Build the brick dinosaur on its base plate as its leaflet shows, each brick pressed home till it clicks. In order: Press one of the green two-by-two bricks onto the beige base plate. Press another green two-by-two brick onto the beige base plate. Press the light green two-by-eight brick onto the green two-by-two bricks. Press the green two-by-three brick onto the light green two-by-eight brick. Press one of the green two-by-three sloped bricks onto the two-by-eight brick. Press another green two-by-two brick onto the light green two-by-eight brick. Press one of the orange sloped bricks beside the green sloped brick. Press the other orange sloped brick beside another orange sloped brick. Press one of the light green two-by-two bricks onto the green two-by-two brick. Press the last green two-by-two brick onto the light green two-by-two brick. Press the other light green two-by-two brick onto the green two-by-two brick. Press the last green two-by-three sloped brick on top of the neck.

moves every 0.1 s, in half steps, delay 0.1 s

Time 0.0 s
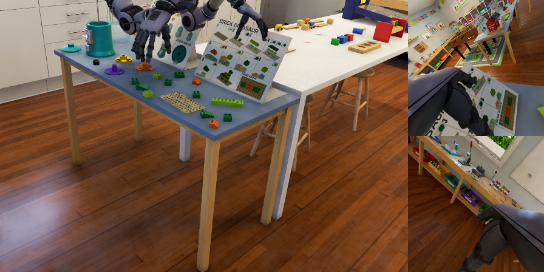C529 R468599563503600498442500418096t515488623i526605624m505606625r484606622l460602603e437590640 L556604655502600498400502498096t515512623i526395624m505394625r484394622l460398603e496603714

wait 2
Lr501511501l500502501
Lr504542494l505524507
Lr505563467l511553495
Lr504552447l512561467
Lr501524457l507540453
Lr500504478l502511465
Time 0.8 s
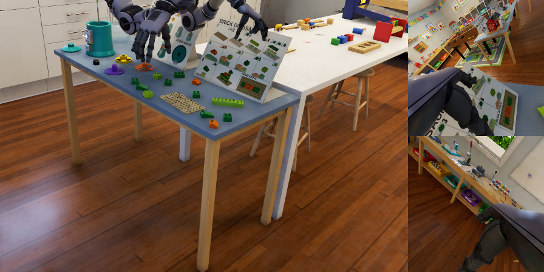C529 R468599563503600498442500418096t515488623i526605624m505606625r484606622l460602603e437590640 L556604655502600498400502498096t515512623i526395624m505394625r489457592l471451598e496603714

Lr500501493l499498484
Lr500500495l500499494
R500494500 L500496500
R500482500e500482500 L500482500r500499498e500482500
R500466500e500464500 L500464500e500464500
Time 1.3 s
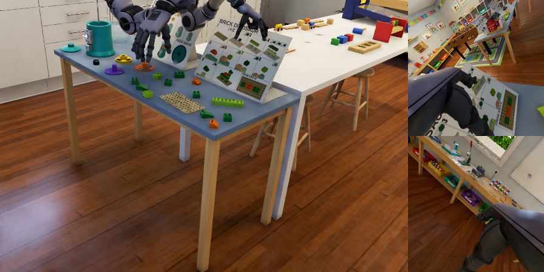C529 R468598563503600498442500418096t515488623i526605624m505606625r484606622l460602603e437590640 L556604655502600498400502498096t515512623i526395624m505394625r489460567l473462560e496603714

R501452498e500454500 L501452498e501454498
R500446500e504452497 L500448500e504454497
R500452500e503456499 L500452500e504456497
R500460500e500460500 L500458500e500458500
R500462500e499460502 L500460500e500460500
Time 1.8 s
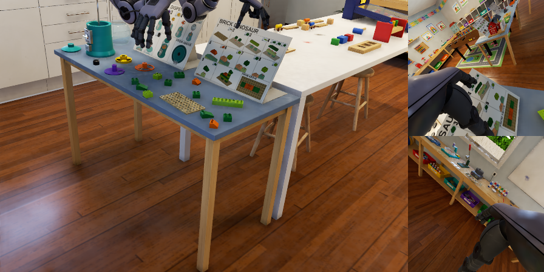C529 R468586563503600498442500418096t515488623i526605624m505606625r484606622l460602603e438579639 L556591655502600498400502498096t515512623i526395624m505394625r489460566l473463560e497592713

R500464500e499460502 L500464500e499460502
R500474500e496466503 L500474500e496466504
hold
hold
hold
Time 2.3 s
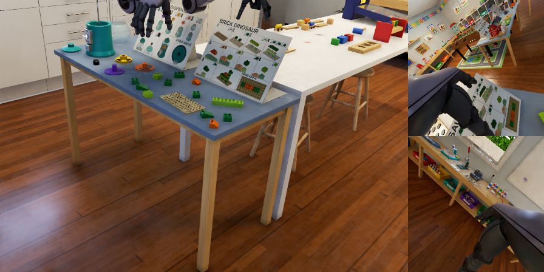C529 R468578563503600498443500418096t515488623i526605624m505606625r484606622l460602603e437570640 L556584655502600498400502498096t515512623i526395624m505394625r489460566l473463560e496583714

hold
hold
R496500498
R479504483497504505500
R446510455495508513500
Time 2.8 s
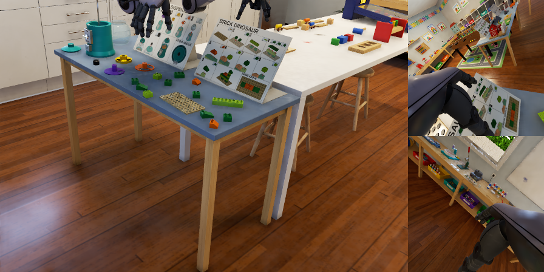C529 R468579563503600498442500418096t515488623i526605624m505606625r484606622l460602603e437570640 L556584655502600498400502498096t515512623i526395624m505394625r489460566l473463560e496583714

R414512430493514519500
R406510428492514521500
R432506452495510515500
R468502479
L502500501
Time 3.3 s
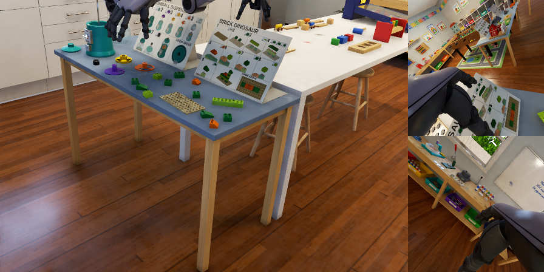C529 R449581548488599493436487425096t515488623i526605624m505606625r484606622l460602603e427573629 L556584655502600498400502498096t515512623i526395624m505394625r489460566l473463560e496583714

R500500500
hold
hold
B501497501
B503491503
B505483506
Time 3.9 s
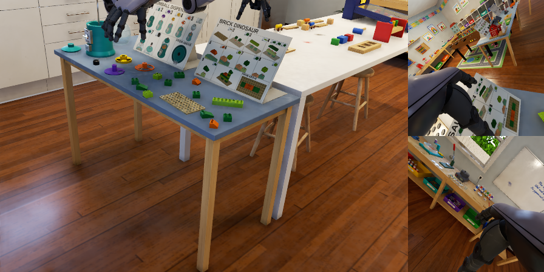C529 R448581547488599493435487425096t515488623i526605624m505606625r484606622l460602603e426573628 L556584655502600498400502498096t515512623i526395624m505394625r489460566l473463560e496583714

B507476508
B509470510
B511464512
B513457514
B515452516
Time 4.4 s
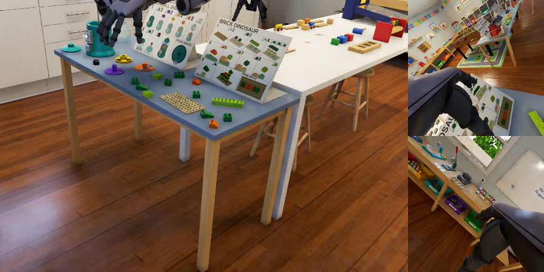C529 R446581535488599492438487422096t515488623i526605624m505606625r484606622l460602603e422573616 L550584646502600498400502494096t515512623i526395624m505394625r489460566l473463560e489583704

B516448517
B517444518
B519439520
B520436522
B521433523
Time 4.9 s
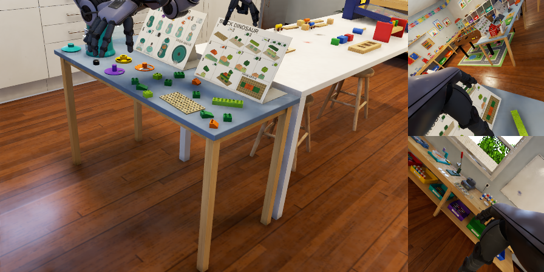C529 R444581510488599492444486419096t515488623i526605624m505606625r484606622l460602603e415573591 L540584628502600498401502487096t515512623i526395624m505394625r489460566l473463560e476583683

B522431523
B522430523
B522429523
B522430523
B522432523
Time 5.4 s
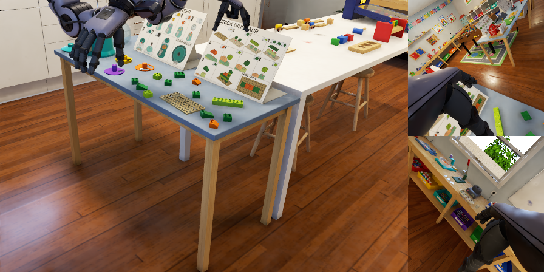C529 R443581478489599490451486414096t515488623i526605624m505606625r484606622l460602603e408573556 L529584604502600498402502479096t515512623i526395624m505394625r489460566l473463560e461583653

B521432523
B520434522
B519437521
B519441520
B517445518
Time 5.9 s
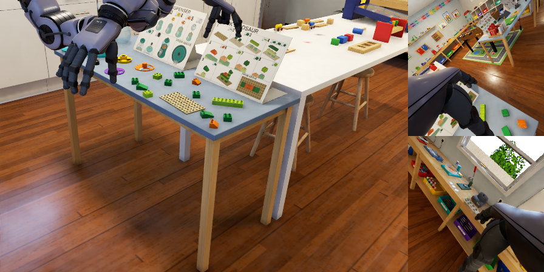C529 R446581448490599490458486410096t515488623i526605624m505606625r484606622l460602603e404573523 L521584581502600499404502471096t515512623i526395624m505394625r489460566l473463560e448583624

B516449517
B514455515
B512460513
B510466511
B508473509
